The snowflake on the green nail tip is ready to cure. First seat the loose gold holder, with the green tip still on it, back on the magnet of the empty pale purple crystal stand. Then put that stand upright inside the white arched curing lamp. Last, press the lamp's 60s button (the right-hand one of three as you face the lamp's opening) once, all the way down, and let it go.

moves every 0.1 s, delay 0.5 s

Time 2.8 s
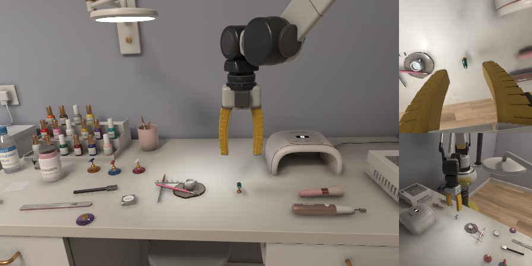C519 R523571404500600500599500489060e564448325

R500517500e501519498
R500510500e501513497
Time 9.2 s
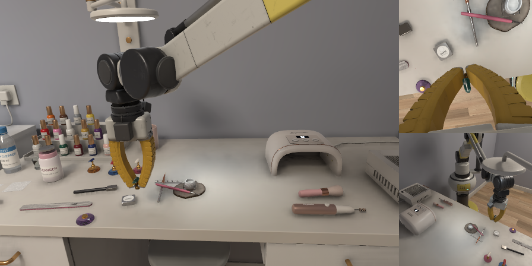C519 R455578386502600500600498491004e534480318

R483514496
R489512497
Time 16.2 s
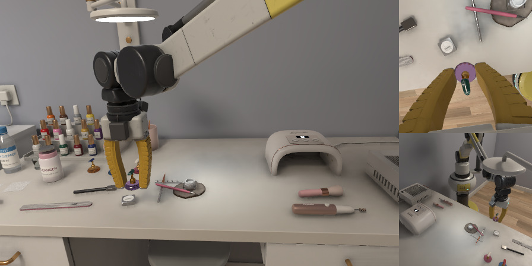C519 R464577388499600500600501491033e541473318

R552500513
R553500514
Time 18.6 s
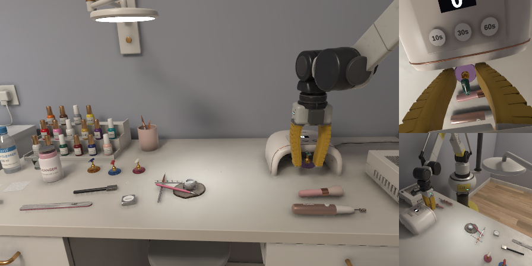C519 R569583414500600499599500490033e584460326

R505519501
R503514500
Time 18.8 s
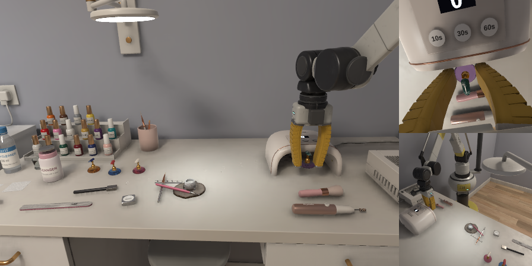C519 R569584414500600499599500490033e584460327

R501509500
R500506500500500500519
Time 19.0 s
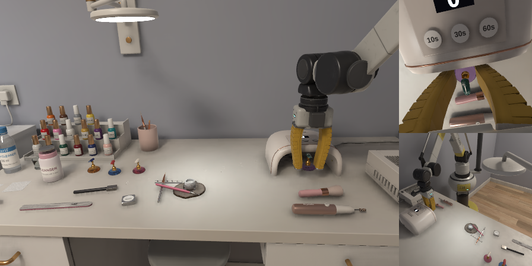C519 R570587414500600500599500489033e584462328

R500504500
hold
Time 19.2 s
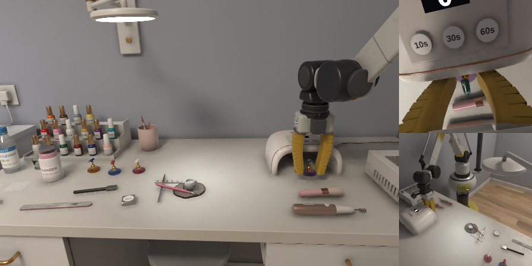C519 R572591414500600499599500490033e584464331

hold
hold
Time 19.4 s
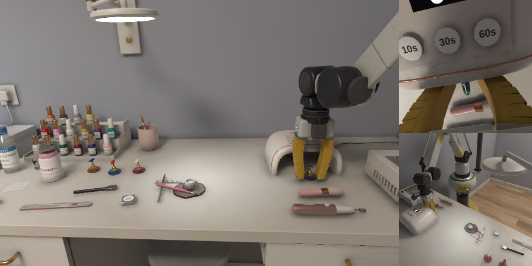C519 R572593414500600499599500490033e584465332

hold
hold
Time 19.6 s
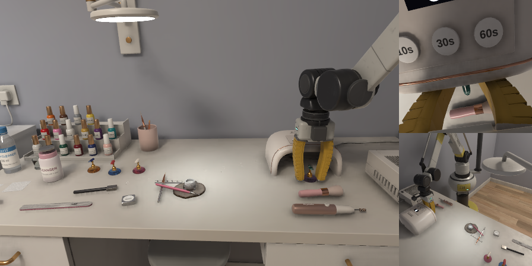C519 R572594414500600499599500490033e584465332

hold
R500499499503500500500
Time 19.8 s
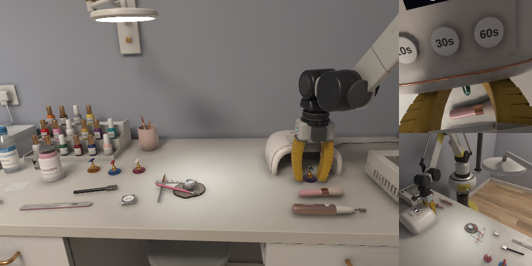C519 R572594414500600499599500490049e584465332

R500499497506500500500
R500499494510500499500
R500500492513500498500
R499499491516500498500
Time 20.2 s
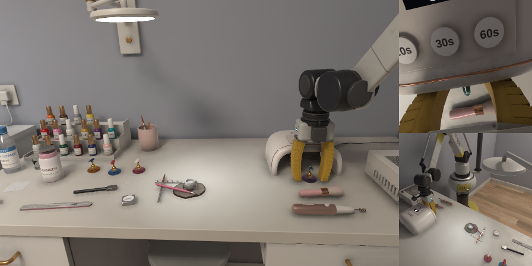C519 R572594414500600499599500490049e584465332

R499499490518500498500
R500499490518500498500
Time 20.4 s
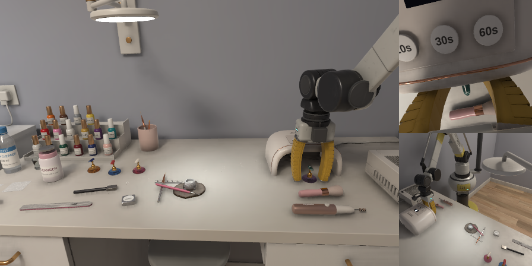C519 R572594414500600504599500490049e584464331

R499499491515500498500
R500499493512500499500
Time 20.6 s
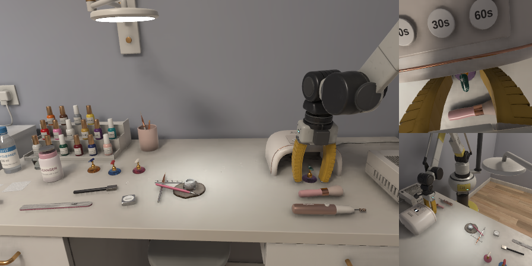C519 R572594412501599513599500490049e584461327

R500499495507500500500
R500499498503500500500
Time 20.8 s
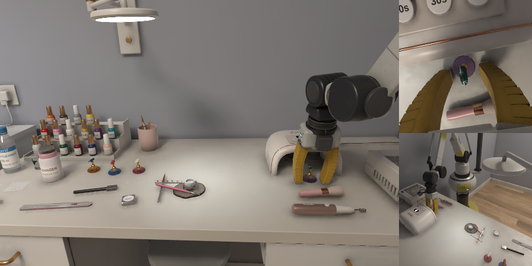C519 R572594410503597526599500490049e583458324

hold
hold
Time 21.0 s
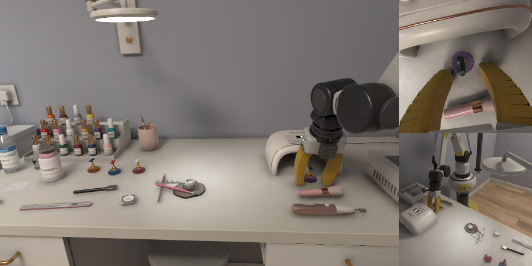C519 R572594408504593537599500490049e582457321

R500500501500500500460
R500500501500500500460
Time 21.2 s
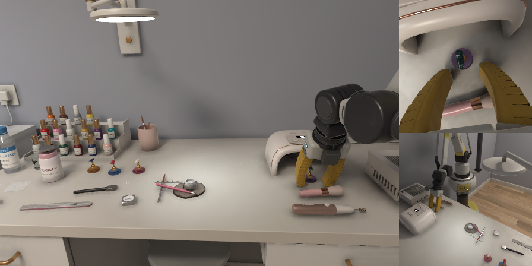C519 R572593407504590543599501490049e582456320

R500500500500500500460
hold
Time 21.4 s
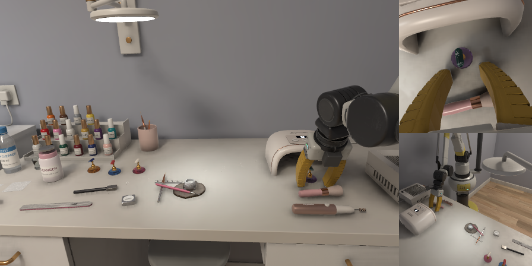C519 R572593407504590543599500490049e582456320

R500500500500500500470
hold
hold
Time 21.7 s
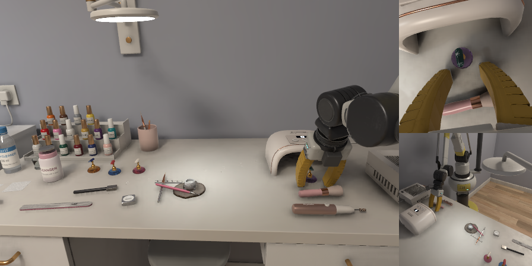C519 R572593407504590543599500490049e582456320

R500500502501500500500
R500500506503500500500
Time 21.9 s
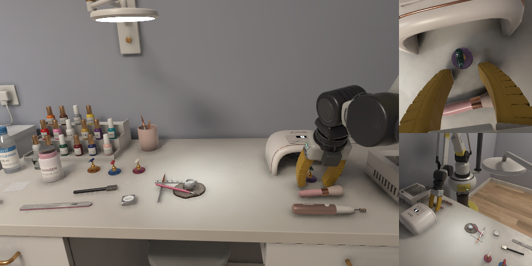C519 R572593407504590543599500490026e582456320

R501500510505500499500
R502500514506500499500
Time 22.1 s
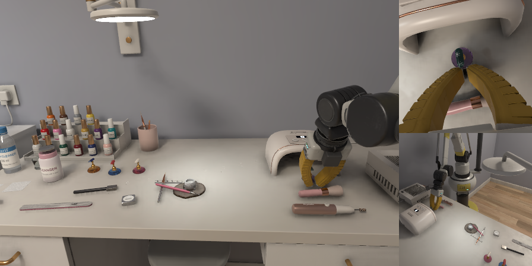C519 R572593407504590543599500490006e582456320

R502500517507500499500
R502500518508500499500
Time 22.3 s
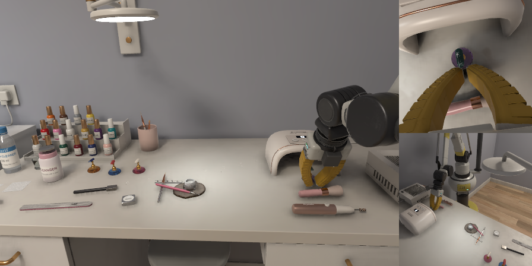C519 R572593407504590543599500490006e582456320

R501500518509500499500
R501500519509500499500
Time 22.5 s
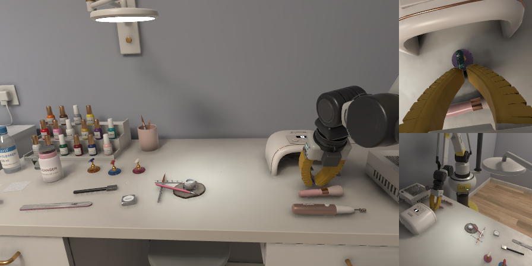C519 R572593409504589546599501490006e582457321

R502500519508500499500
R502500519508500499500
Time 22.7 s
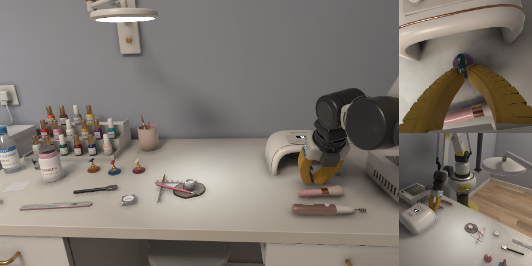C519 R572593412505587550599500490006e581458323

R502500518508500499500
R501499516508500500514
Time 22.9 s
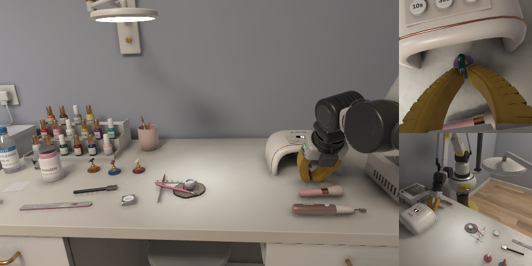C519 R572593416505583555600500490006e581459325

R501499511506500500500
R501500507
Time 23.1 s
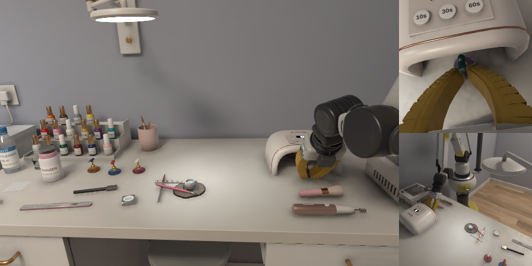C519 R573593420506580560600500490006e581461327

R500500504502500499500
R500500501
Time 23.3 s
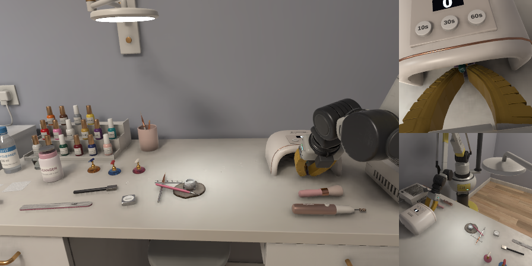C519 R573593424506576565600500490006e580463329

hold
hold
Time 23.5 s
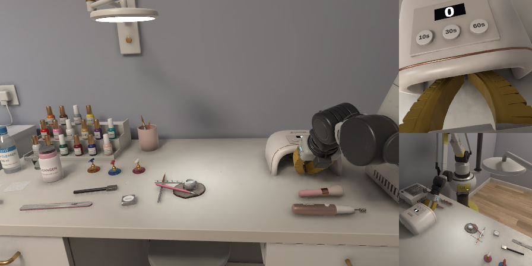C519 R573593427506573569600501490006e580464331

hold
hold
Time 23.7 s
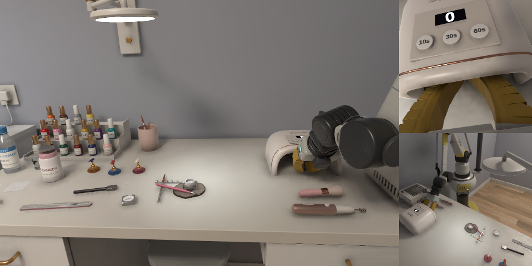C519 R574593428507571570600500490020e580465331

R499498494
R499495486
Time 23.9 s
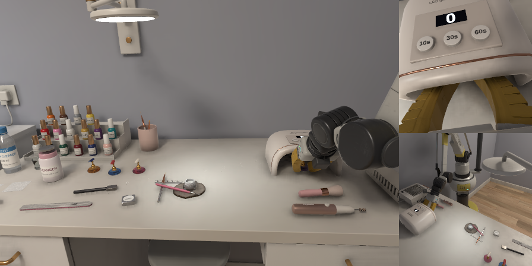C519 R573593428507571570600500490021e580465331

R499488477
R501481472499500500500
R505470469497500501500
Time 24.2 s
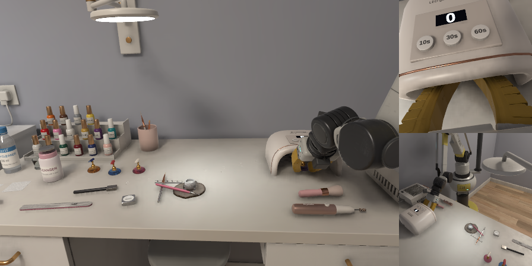C519 R573593428507571570600500490021e580465331

R510461472494500501500
R516459482489501501500
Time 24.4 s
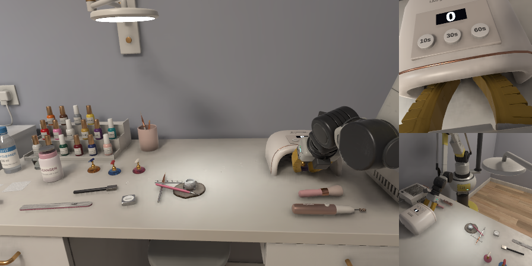C519 R573592426507571570600500490021e580464330

R520461496485500501500
R522467515486500502500
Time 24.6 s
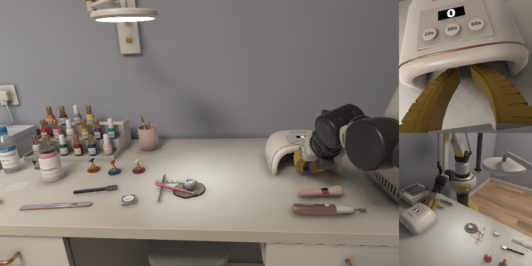C519 R573588420507571570600500490021e580460325

R522474531489500502500
R518486540494500501500
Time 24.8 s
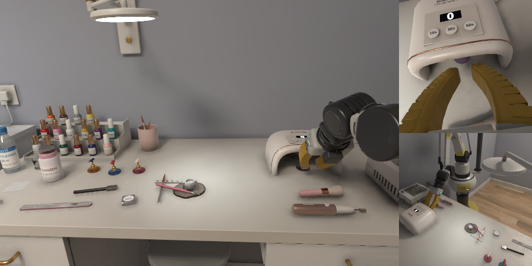C519 R575580414506574567600500490021e583452314

R514496540498500500500
R508504528
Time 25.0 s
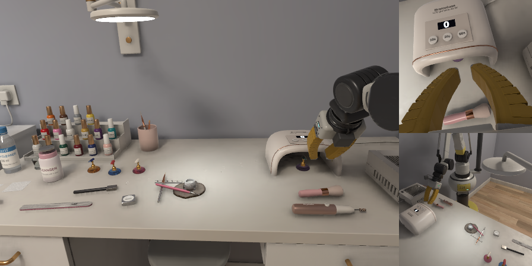C519 R579572412506581558599500490021e587446304

R504507516
R502505506
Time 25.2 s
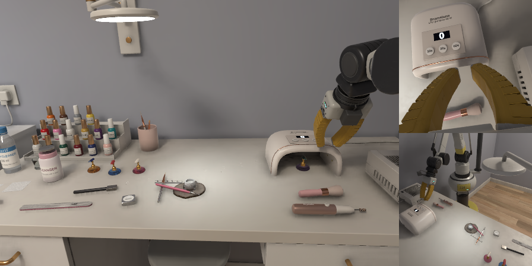C519 R584566418505586551599501490021e589446303

R500502502
hold
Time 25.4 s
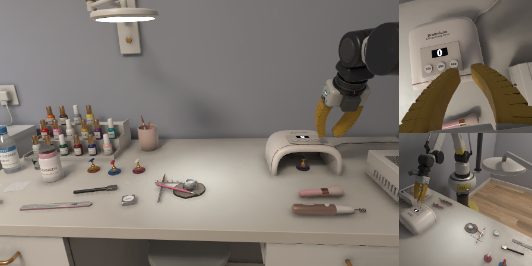C519 R587565426504587549599501490021e590448308

hold
hold
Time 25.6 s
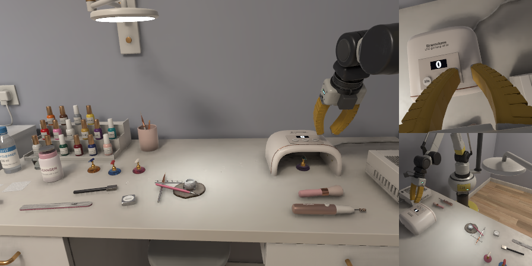C519 R588566430504587549599501490021e590450311

R500502500
R501505500
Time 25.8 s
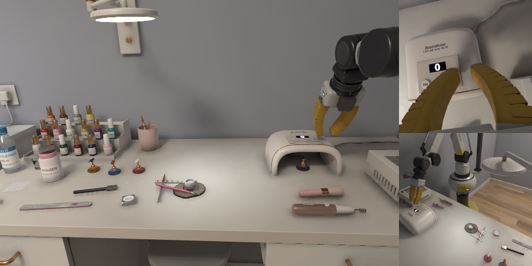C519 R588567431505587549599501490021e590450312

R501506500
R500506500
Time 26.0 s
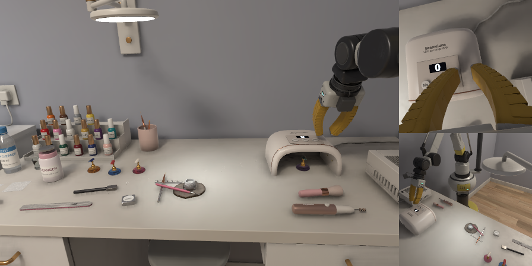C519 R588567431505587549599501490021e590450312

R500505500
R500504500
R500504500
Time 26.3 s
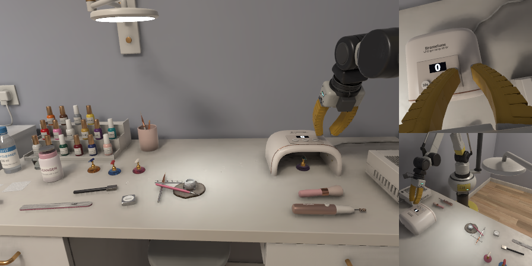C519 R588567431505587550599501490021e590450312

R500504500
R500504500
